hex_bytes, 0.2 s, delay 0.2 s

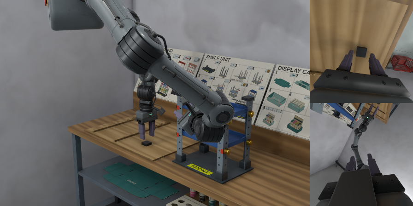R 90 414 1313, -30 0 96, -70 68 -22, 38. L -44 697 1818, 0 100 0, -74 0 -67, 48. Base. Camera 754, 0 28 96, 100 1 0

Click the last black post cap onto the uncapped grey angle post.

8008008008008008009947E880A8A27FD80D7F17CE800800800
